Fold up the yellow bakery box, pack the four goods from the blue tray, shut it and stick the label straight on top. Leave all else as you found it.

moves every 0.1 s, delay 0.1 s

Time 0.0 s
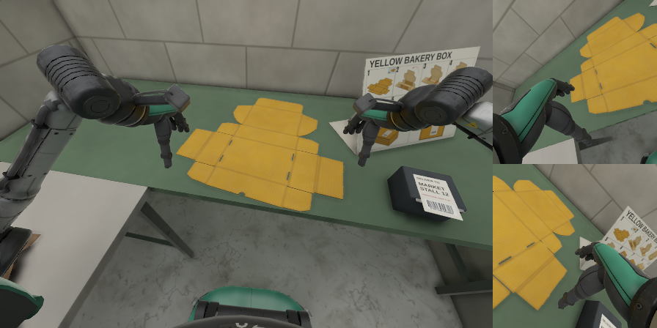C550 R570585335500600500508500600096t515488623i521606624m504606625r487607622l472604602e621555246 L458573327500600500492500400096t515512623i521394624m504394625r488393622l472396602e395574267 E505542

hold
E510501
E535505
E569509
E601513
E621516
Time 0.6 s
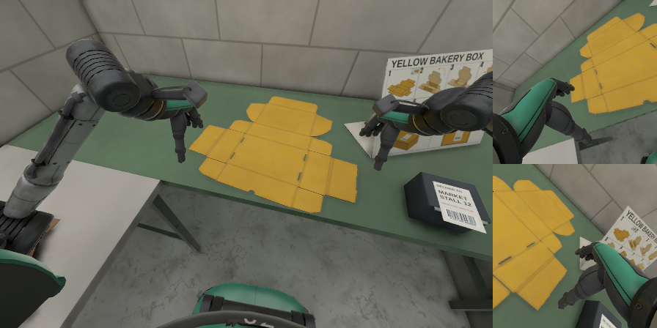C551 R586585323500600500524500597096t515488623i521606624m504606625r487607622l472604602e622555226 L474573333500600500476500403096t515512623i521394624m504394625r488393622l472396602e402573284 E514544

E624516
E608514
E576510
hold
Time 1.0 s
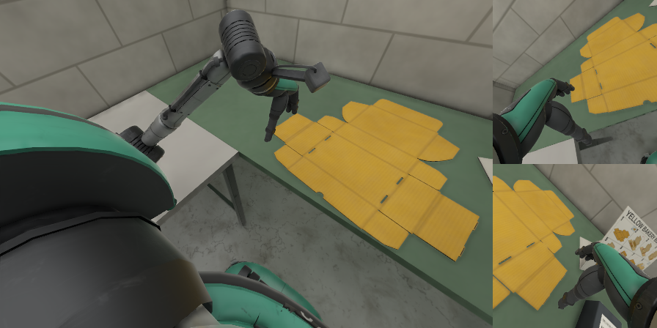C552 R620584272500600500567500574096t515488623i521606624m504606625r487607622l472604602e606554170 L526572333500600500433500426096t515512623i521394624m504394625r488393622l472396602e439573324 E542547

hold
hold
hold
hold
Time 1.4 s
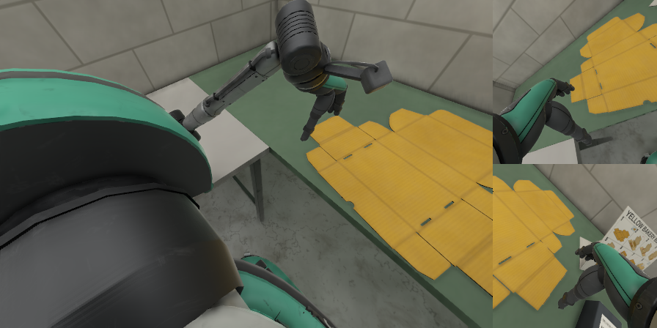C552 R624584260500600500574500567096t515488623i521606624m504606625r487607622l472604602e599554160 L536572331500600500426500433096t515512623i521394624m504394625r488393622l472396602e449573330 E548548

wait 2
E493499
E474498
E445496
E413494
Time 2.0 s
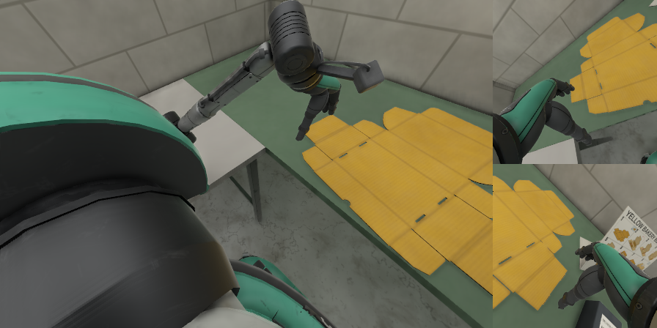C553 R621584270500600500568500573096t515488623i521606624m504606625r487607622l472604602e605554169 L527572333500600500432500427096t515512623i521394624m504394625r488393622l472396602e440573325 E543548

E383492
E360491
E343490
E335489
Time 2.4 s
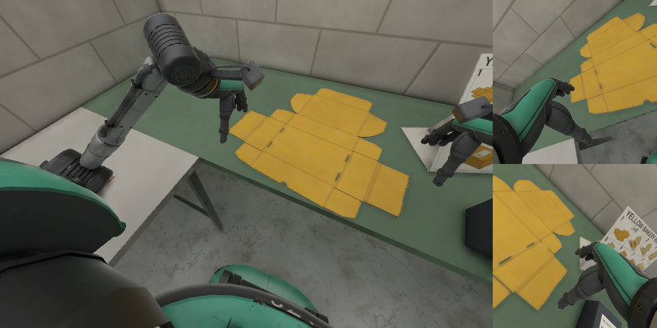C553 R584584326500600500521500598096t515488623i521606624m504606625r487607622l472604602e622554230 L471572332500600500478500402096t515512623i521394624m504394625r488393622l472396602e401573281 E512546

E336489
E345490
E363491
E388493
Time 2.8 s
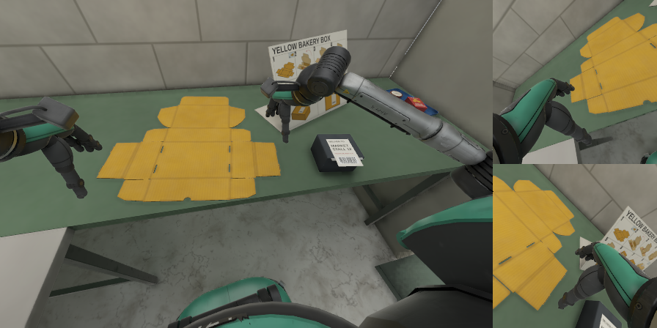C550 R507585356500600500457500590096t515488623i521606624m504606625r487607622l472604602e596555305 L414573292500600500543500410096t515512623i521394624m504394625r488393622l472396602e390574209 E474543

E420495
E453497
hold
hold
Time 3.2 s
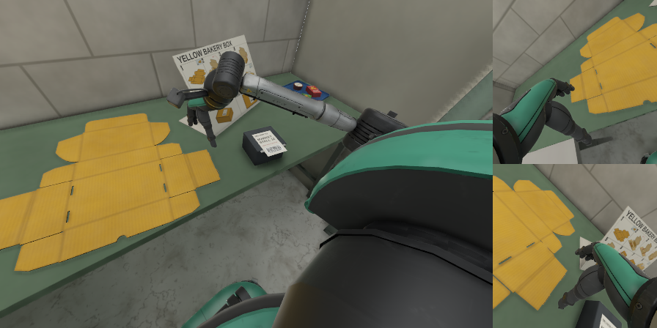C547 R473586354500600500434500575096t515488623i521606624m504606625r487607622l472604602e572556328 L401574267500600500566500425096t515512623i521394624m504394625r488393622l472396602e400574180 E458542

hold
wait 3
E503500
E520502
E550504
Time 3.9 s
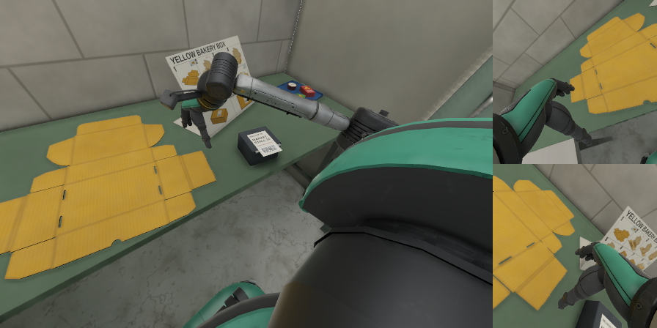C547 R472586353500600500434500575096t515488623i521606624m504606625r487607622l472604602e572556328 L401574267500600500566500425096t515512623i521394624m504394625r488393622l472396602e400574180 E458542

E585507
E613510
E627511
E624511
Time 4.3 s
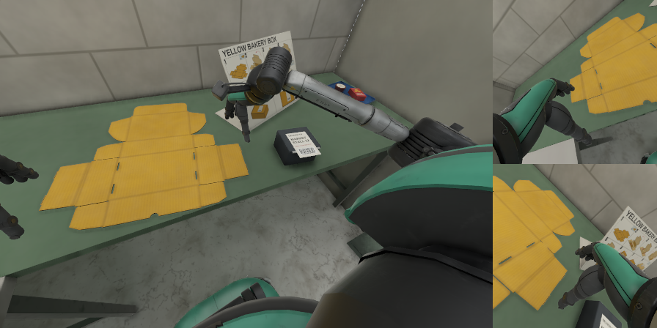C551 R516585356500600500463500593096t515488623i521606624m504606625r487607622l472604602e601555298 L419573298500600500537500407096t515512623i521394624m504394625r488393622l472396602e389573217 E478544

E605509
E571506
hold
hold
